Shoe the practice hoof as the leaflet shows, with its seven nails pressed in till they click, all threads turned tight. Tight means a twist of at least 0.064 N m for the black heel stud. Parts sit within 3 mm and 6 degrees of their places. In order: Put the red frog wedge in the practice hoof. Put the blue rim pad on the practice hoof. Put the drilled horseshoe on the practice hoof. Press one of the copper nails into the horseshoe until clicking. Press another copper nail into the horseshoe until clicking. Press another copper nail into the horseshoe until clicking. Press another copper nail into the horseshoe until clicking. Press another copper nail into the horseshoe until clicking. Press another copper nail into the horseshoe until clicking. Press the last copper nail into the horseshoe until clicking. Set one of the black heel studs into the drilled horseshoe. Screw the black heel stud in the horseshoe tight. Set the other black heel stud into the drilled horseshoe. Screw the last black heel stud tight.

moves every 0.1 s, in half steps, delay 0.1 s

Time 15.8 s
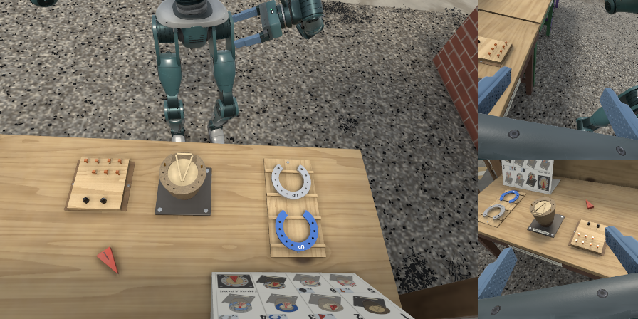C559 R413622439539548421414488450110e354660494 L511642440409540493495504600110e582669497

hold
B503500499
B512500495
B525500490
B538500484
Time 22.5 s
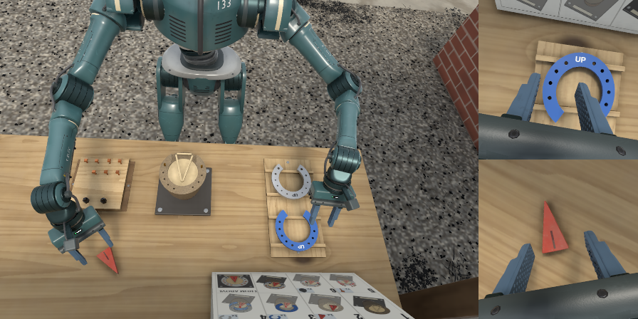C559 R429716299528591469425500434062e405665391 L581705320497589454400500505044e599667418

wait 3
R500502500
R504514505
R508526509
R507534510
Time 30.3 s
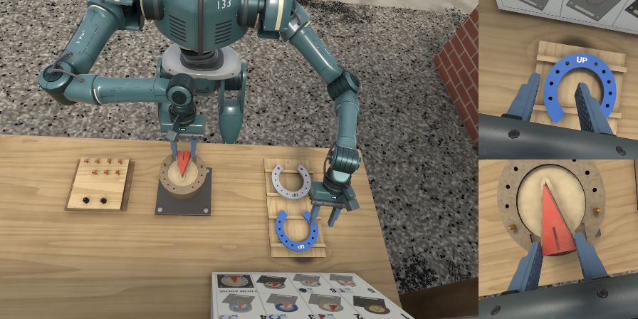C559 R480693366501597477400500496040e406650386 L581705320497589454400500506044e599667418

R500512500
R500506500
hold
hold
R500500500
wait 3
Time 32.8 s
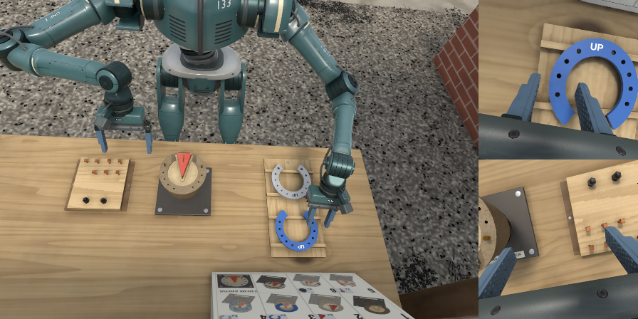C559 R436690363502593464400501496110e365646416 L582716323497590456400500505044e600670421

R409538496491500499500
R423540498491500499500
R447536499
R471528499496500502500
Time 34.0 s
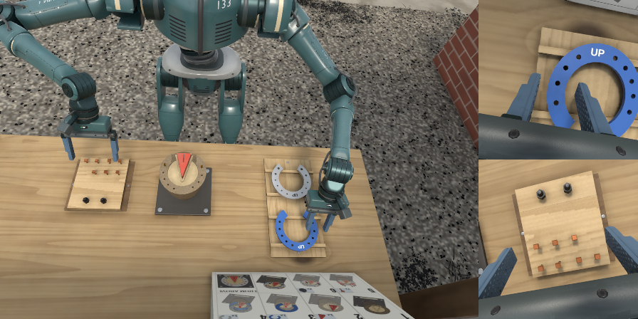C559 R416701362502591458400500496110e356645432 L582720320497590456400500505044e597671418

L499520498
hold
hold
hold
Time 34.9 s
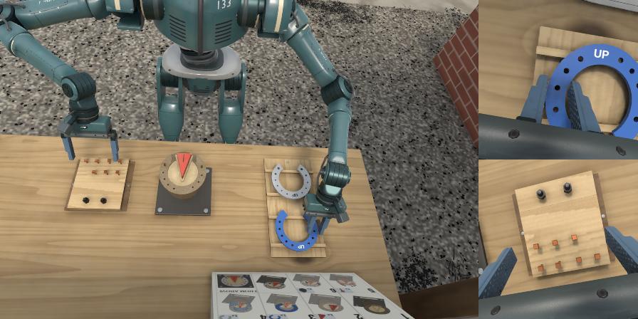C559 R416701362502591458400500496110e356645432 L582722320497590456400500505024e596672418

hold
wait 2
L494476502
L485452506
L461432515
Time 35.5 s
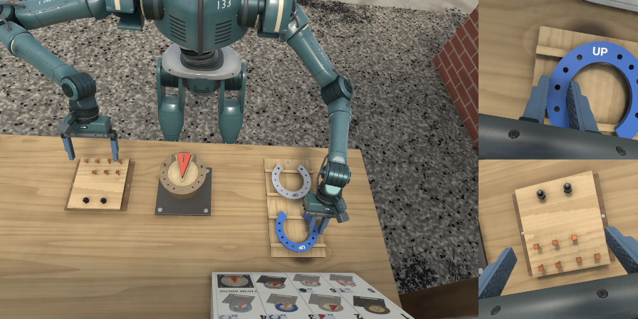C559 R417701362502591458400500496110e356645432 L581719320498590456400500505023e597670418

L434428524
L417430529
L410436534
L403446537503500501500
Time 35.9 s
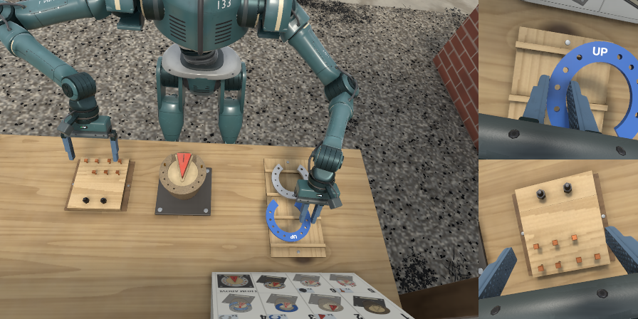C559 R416701362502591458400500496110e356645432 L567705325498590456400500505023e598668417

L400450536
L398456535
L398458537
L398462537
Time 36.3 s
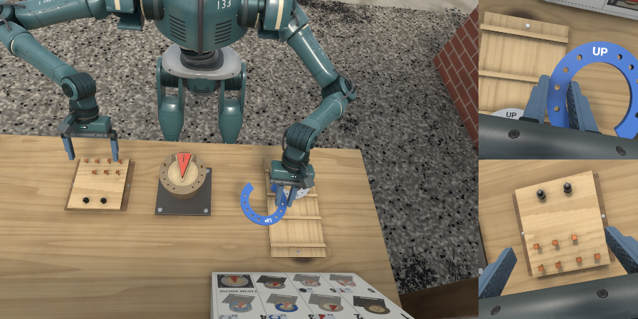C559 R416701362502591458400500496110e356645432 L546694332498590456400500505023e592668411

L397464538
L395468539
L395470539e445488454
L393476540e446472451
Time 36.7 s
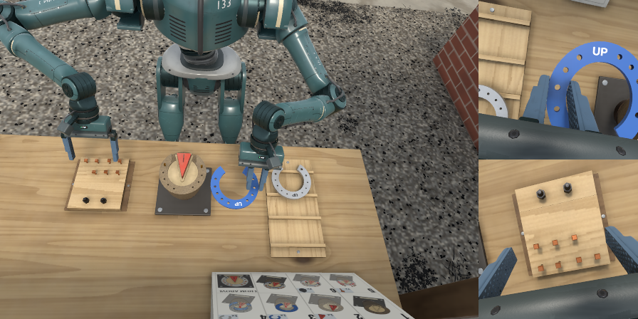C559 R417701362502591458400500496110e356645432 L525687340497590456400499505023e581668402

L395480539503500501500e448456450
L397492538e446458456
L406502534e447460462
L429516526e459480476
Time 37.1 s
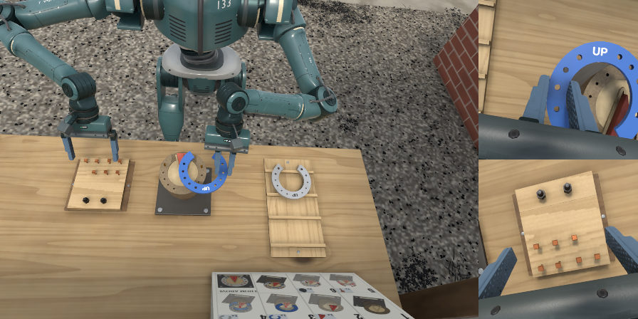C559 R416701362502591458400500496110e356645432 L503684348497590457400499504023e570660393

L457522516
L482518508
L494508502
hold
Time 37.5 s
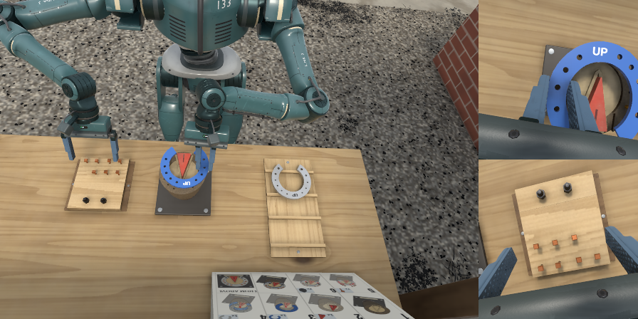C559 R417701362502591458400500496110e356645432 L494687351497590457400499505023e566660391

hold
L497504493500504500500
L493508488500506500500
L493510488498508501500
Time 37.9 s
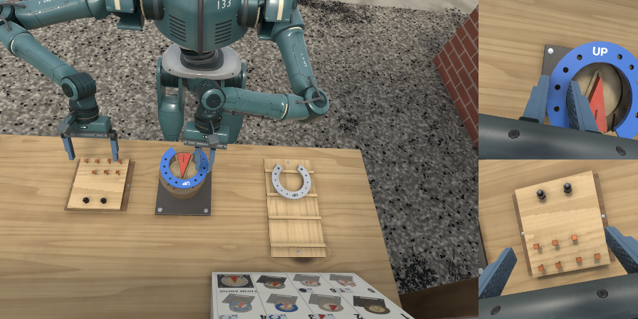C559 R417701362502591458400500496110e356645432 L494688350496590457400499506023e566660391

L493510490498506501500
L498512494
L499514498
L500516500
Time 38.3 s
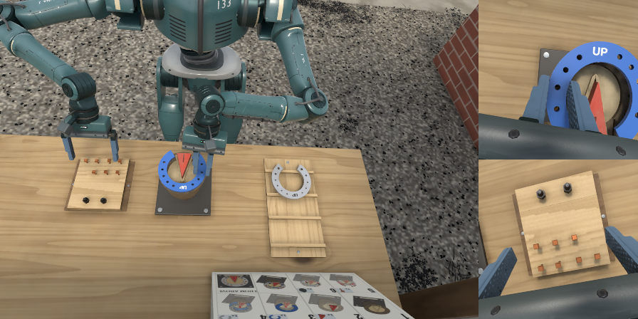C559 R416701362502591458400500496110e356645432 L493691349495590457400499510023e566661392

L500516500
L500514500
L500510500
L500506500
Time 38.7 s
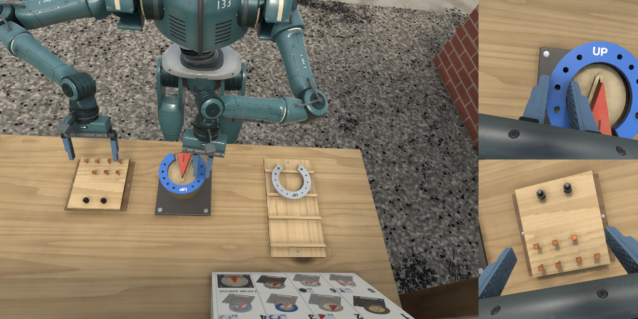C559 R417701362502591458400500496110e356645432 L493694349495590457400499510023e566662392

hold
hold
L500500500
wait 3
L500500500500500500515
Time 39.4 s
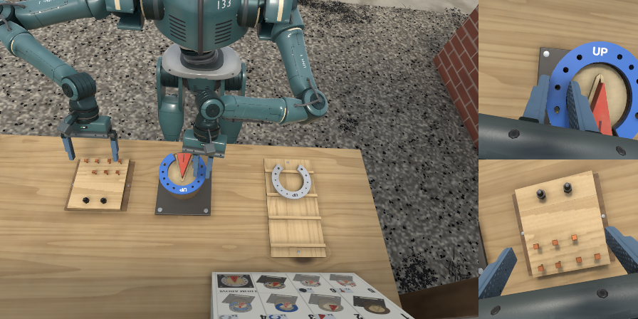C559 R416701362502591458400500496110e356645432 L493694349495590457400499510023e566662392

hold
hold
hold
L500494500
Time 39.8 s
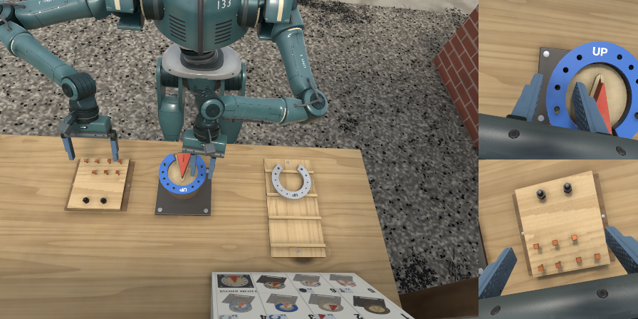C559 R417701362502591458400500496110e356645432 L493694349495590457400499510038e566662392

L503476501500502500500
L516464502502504499506
L547466504502506499500
L577482506502510499500
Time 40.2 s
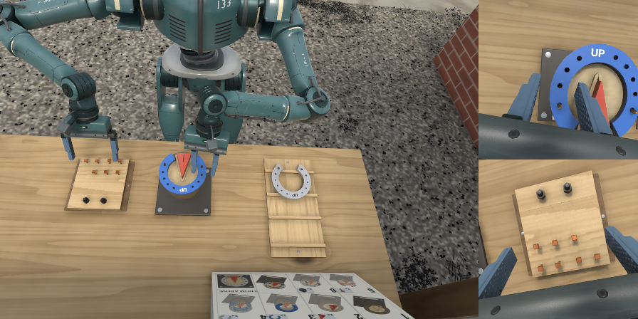C559 R416701362502591458400500496110e356645432 L497688349494590458401499512044e570659393

L597498508502512499500
L604512510504512498500
L606520509504512498500
L604526510502512499500
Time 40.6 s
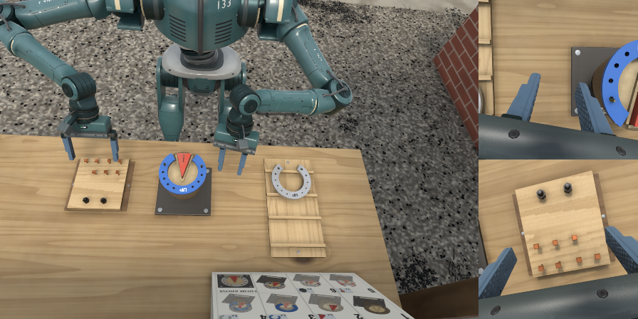C559 R416701362502591458400500496110e356645432 L518689351491591460402500521044e589659403

L603528508502512499500
L604530510502512499500
L603532508502512499500
L602534508502512499500
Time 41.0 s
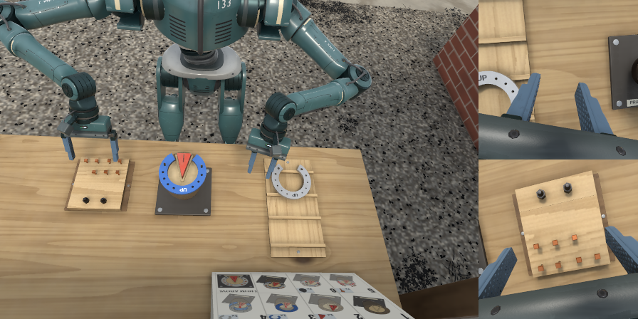C559 R417701362502591458400500496110e356645432 L540696353488592462404500529044e605657420

L602536508502512499500
L602538508502512499500
L599542507502512499500
L595546507502514499500
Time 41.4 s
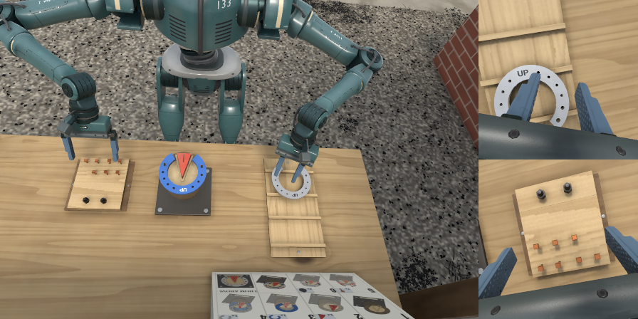C559 R417701362502591458400500496110e356645432 L561704355485592464407500538044e614652435

L588548508502512499500
L575548507502510499500
L552542504500508500500
L528530503500506500500
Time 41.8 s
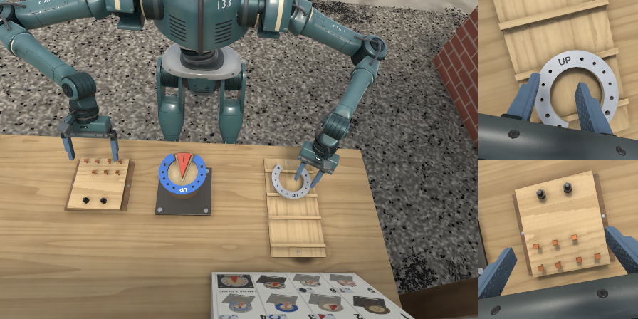C559 R417701362502591458400500496110e356645432 L576713356483593466411500545044e617650442

L512514502
hold
hold
L504516498
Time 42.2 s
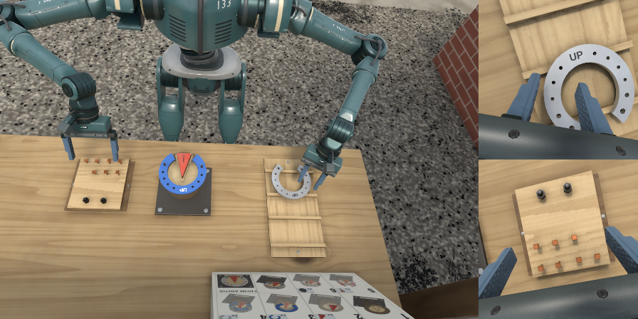C559 R416701362502591458400500496110e356645432 L578715356482593467411500546044e617650443

L507532497
L506540499
L502532499
L501518502
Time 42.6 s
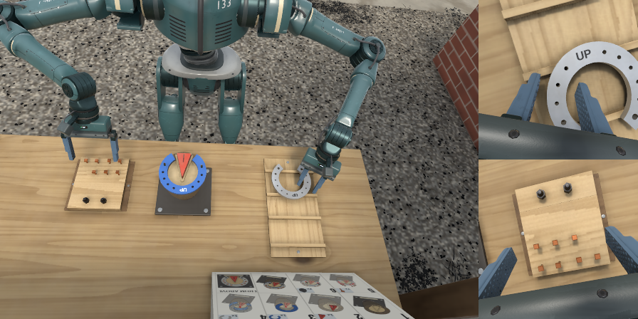C559 R417701362502591458400500496110e356645432 L579722356483593467411500546044e616653442

L500506500
hold
hold
L500500500500500500460
L500500500500500500460
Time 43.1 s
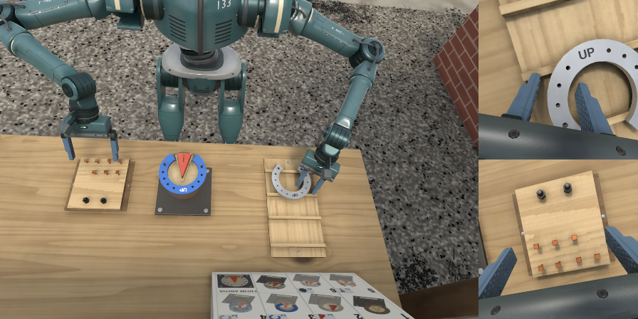C559 R417701362502591458400500496110e356645432 L579723356483593467411500546039e616653442

L500500500500500500461
hold
hold
hold
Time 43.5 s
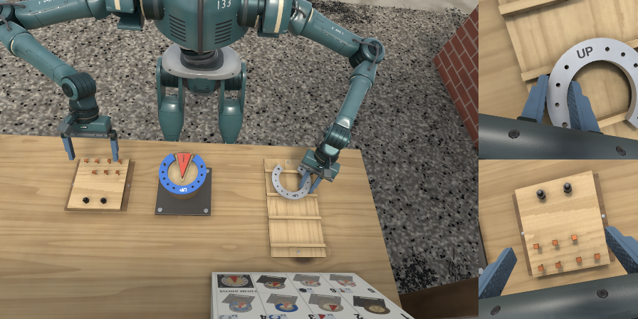C559 R416701362502591458400500496110e356645432 L579723356483593467411500546025e616653442

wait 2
L496476500
L488450497
L465424493500500500500
L443414494
L422416490e489498464
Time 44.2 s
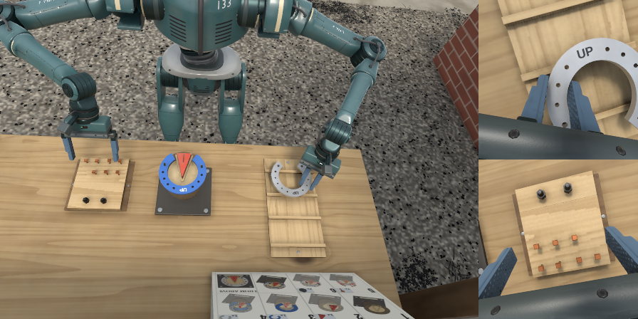C559 R417701362502591458400500496110e356645432 L575712355484593467411501546025e616651440

L409426487e482500449
L401438488
L399446487
L396452486
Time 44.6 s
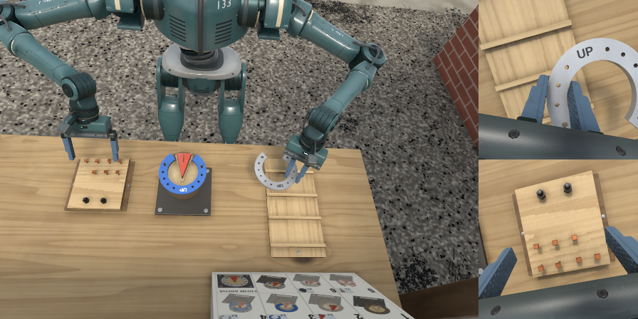C559 R417701362502591458400500496110e356645432 L556698353484593467411501546025e611653428

L394456487
L392460488
L392464486501500502500
L390468487502500504500
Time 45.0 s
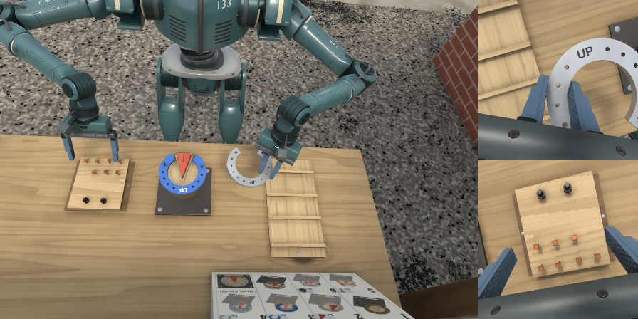C559 R417701362502591458400500496110e356645432 L534690350484593467411501546025e599655411

L390474487
L388478487
L387484485
L392496486
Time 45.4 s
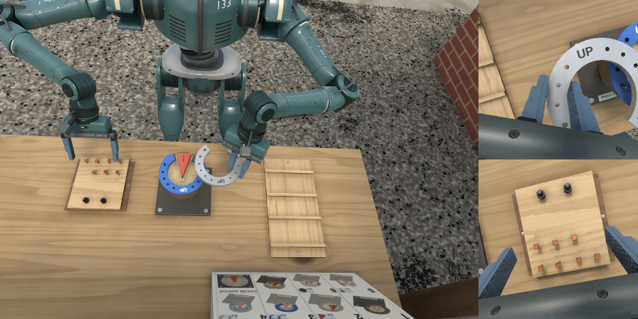C559 R417701362501591458400500496110e356645432 L510685347483593467411500545025e581655397

L403508487
L430518493
L457522497
L482516499
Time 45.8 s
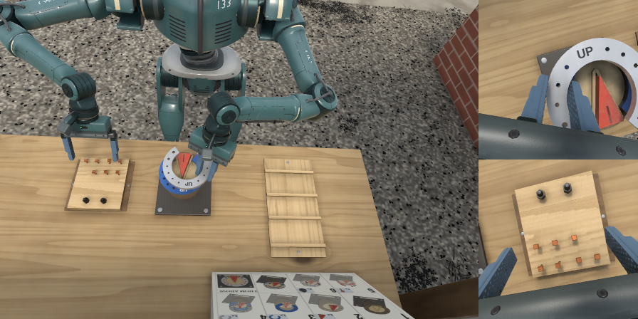C559 R416701362502591458400500496110e356645432 L493687344483593467411500545025e568656391

hold
hold
hold
L500502500502502504500
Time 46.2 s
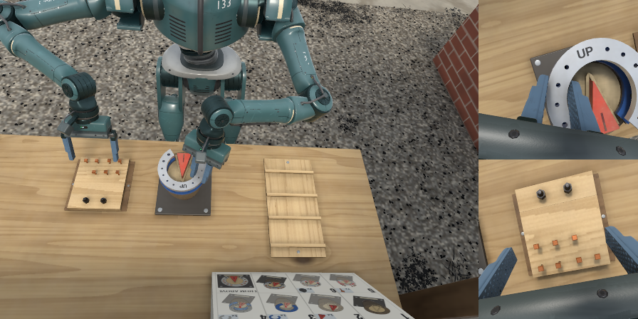C559 R417701362502591458400500496110e356645432 L491689344483593467411499546025e568657391

L498508501502504506500
L498516501
L499518503499502503500
L501514502
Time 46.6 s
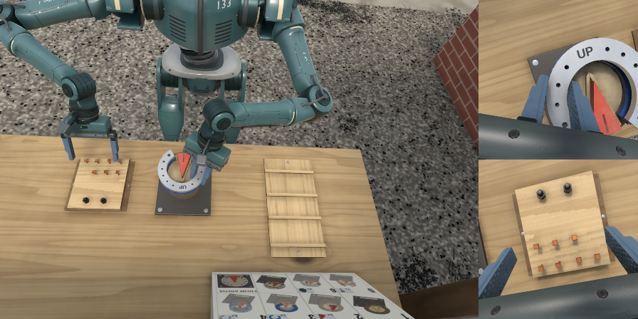C559 R417701362502591458400500496110e356645432 L491692344481593468412498547025e569659392

L500508500
L500504500
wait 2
L500498500501500502500
hold
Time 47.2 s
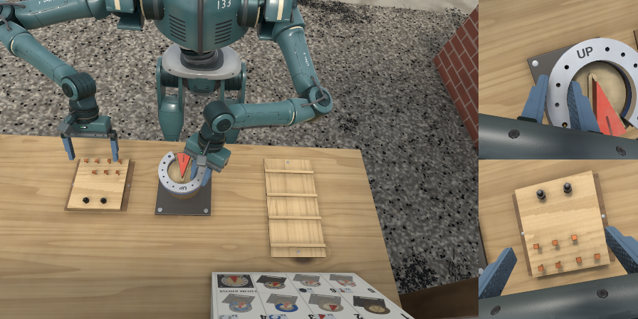C559 R416701362502591458400500496110e356645432 L491693344480592468412498548025e569659392

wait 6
L500500500500500500513
hold
hold
hold
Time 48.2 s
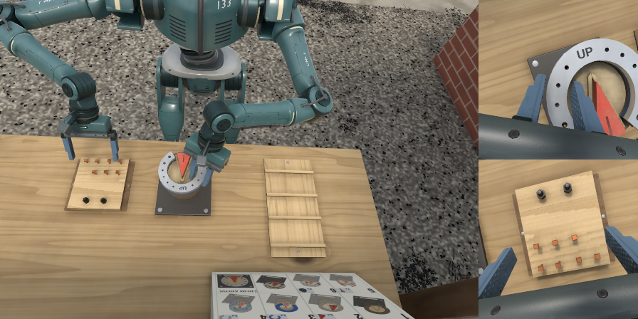C559 R417701362502591458400500496110e356645432 L491693344480592467412498548038e569659392

R504502500500500500460 L501496502
R522510499500500500460 L503480501502498499500
R541522500500500500460 L511464500499496498532
R552542499502500499460 L539458499497488499500
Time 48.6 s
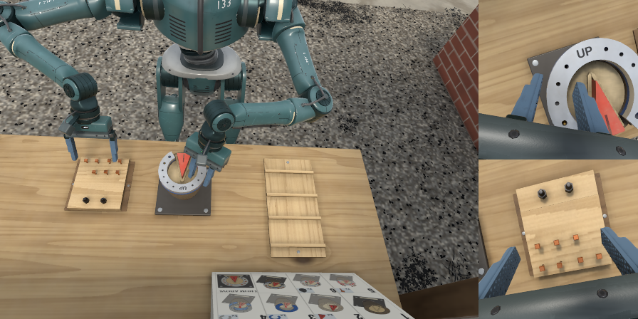C559 R419702362502591458400500496091e358647429 L491690344481593468412498547038e569657392

R550556500503500501460 L570462500496480500500
R535552500501500502460 L594470501493474499500
R518540501500500500460 L605478501491472499500
R504522500499500498462 L610484503491470499500
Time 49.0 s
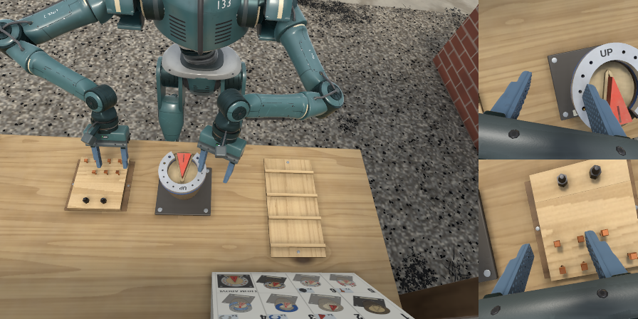C559 R428712362501591459400500496055e363654423 L507683344486591461406500533070e582655397

L610488503492470501500
R500500500500500500500 L610492503492472501500
L609496501491472499500
L603500501491474499500
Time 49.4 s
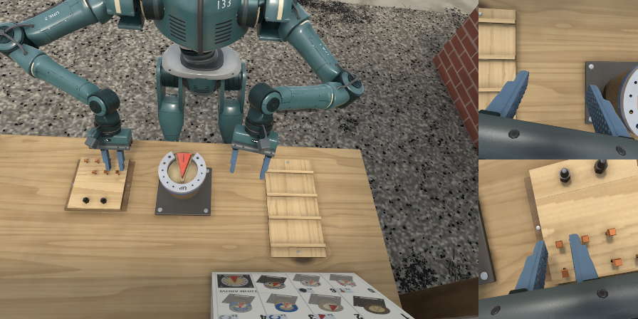C559 R428714362502591459400500496022e363654423 L530681345494588453401500513070e597654408

L592504502490476502500
L570510500492482501500
L544512501496488500500
L520508500498494501500
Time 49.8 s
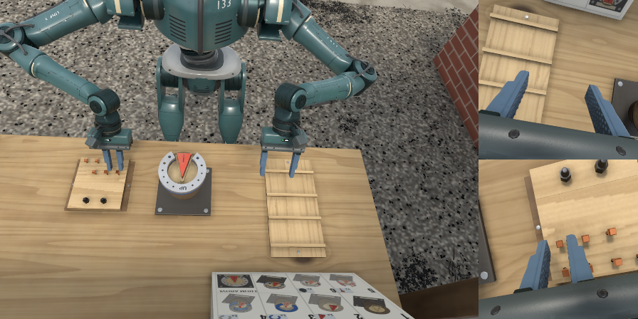C559 R429714363502591459400500496022e363654423 L547682345501585448400500498070e605653418

hold
hold
L500502500
R499510498
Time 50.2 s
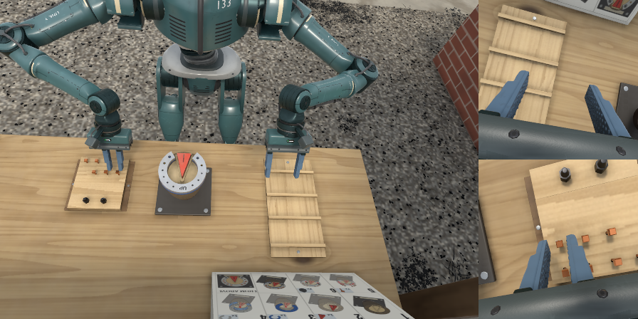C559 R428714362502591459400500496022e363654423 L548682345502585447400499496070e606653419

R500520500
R500524500 L500500500
R500520500
R500512500
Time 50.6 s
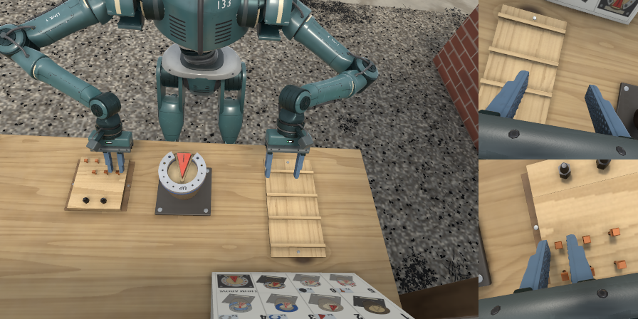C559 R428718362502591459400500496022e363656423 L549683345502585447400499496070e606653419

hold
hold
R500500500500500500478
hold
hold
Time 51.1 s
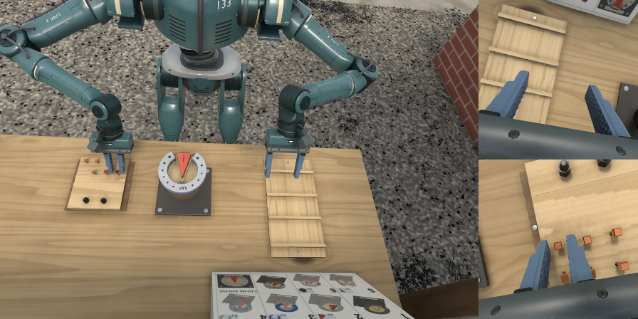C559 R428718362502591459400500496016e363656423 L548683345502585447400499496070e606653419

hold
hold
hold
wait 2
R500478500
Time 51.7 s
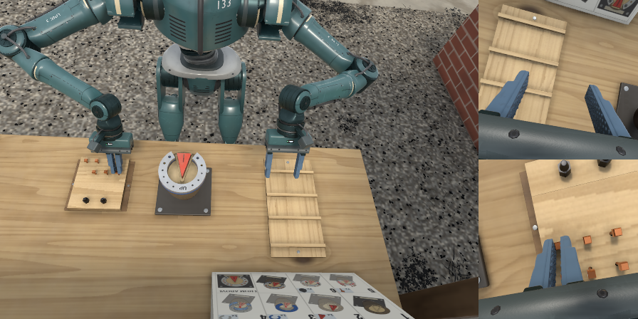C559 R428718362502591459400500496008e363656423 L548683345502585447400499496070e606653419

R502454499
R509430496501500502500
R520418491e510476472
R538412482501500502500e524476450
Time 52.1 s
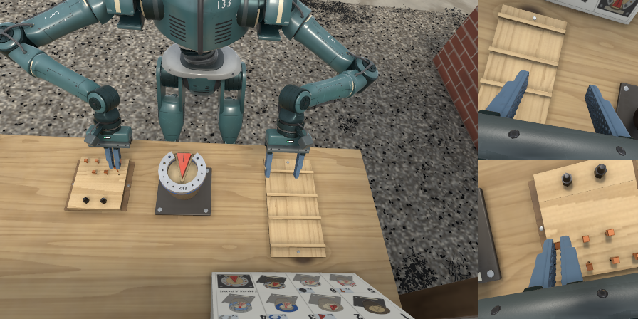C559 R430706362501591459400500496008e363652420 L548683345502585447400499496070e606653419

R554414474502500504500
R568422466
R577432462
R583442460501500502500
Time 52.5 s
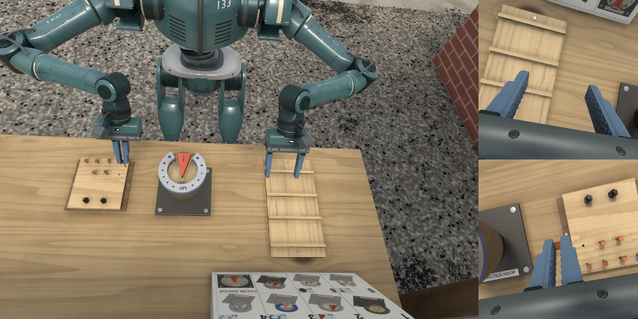C559 R443689355499591460400498496008e374649405 L549683345502585447400499496070e606654419

R587448458502500504500
R590456457
R592464456501500502500
R590478457501500502500
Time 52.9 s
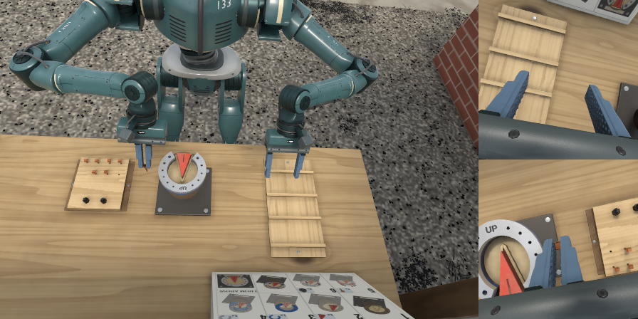C559 R462680347497592461400496496008e393646390 L549683345502585447400500496070e606654419

R583490460
R561506469
R538516482498500501500
R516514491
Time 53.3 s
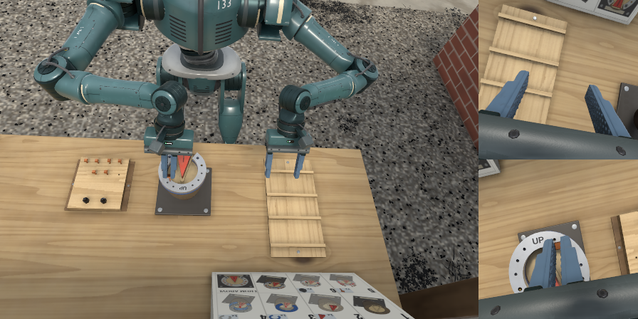C559 R475680340496592461400494497008e407645385 L549683345502585447400499496070e606654419

R506506498500500500500
hold
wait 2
R498504501
R497510499
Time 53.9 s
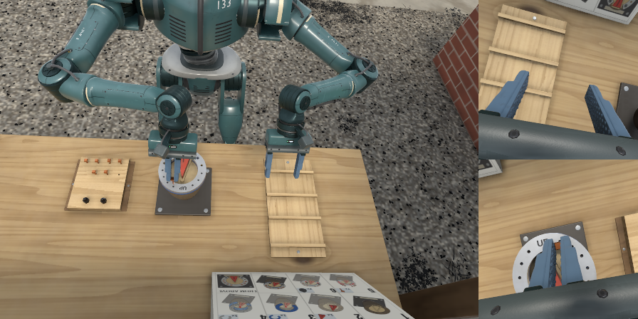C559 R476681340496592461400494497008e408645384 L548683345502585447400499496070e606654419

R497514499500502500500
R499512498
R500512500
R500512500
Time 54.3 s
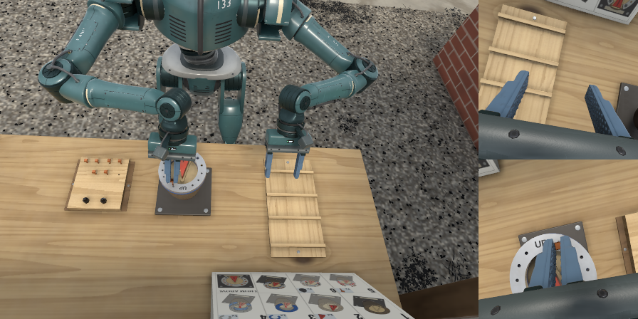C559 R476683340496592461400494497008e407647385 L549683345502585447400499496070e606654419

R500512500
R500512500
R500512500
R500512500
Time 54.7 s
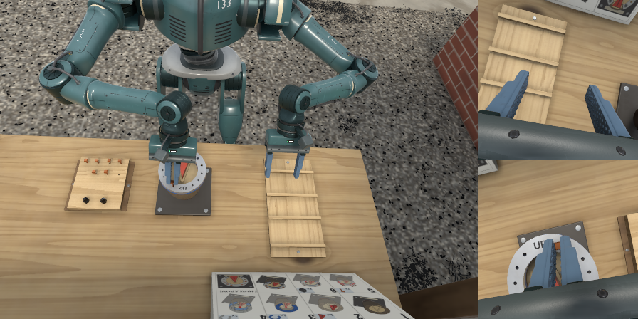C559 R476686340496592461400494497008e407648385 L549683345502585447400499496070e606654419

R500514500
R500516500
R500514500
R500514500
